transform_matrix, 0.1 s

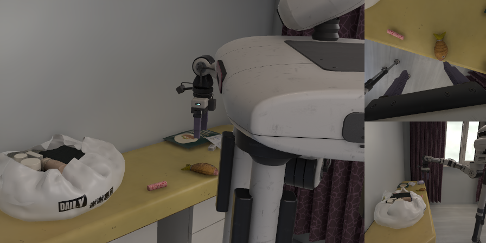R 718 219 187, -2 0 -100, 97 -26 -1, 90. Camera -760 273 687, 95 1 -30, 2 -100 4
matrix: 0.261 0.965 -0.015 0.718 0.965 -0.261 -0.002 0.219 -0.006 -0.014 -1.000 0.187; gripper: 0.090

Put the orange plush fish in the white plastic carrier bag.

matrix: 0.336 0.942 -0.007 0.754 0.942 -0.336 0.001 0.210 -0.001 -0.006 -1.000 0.149
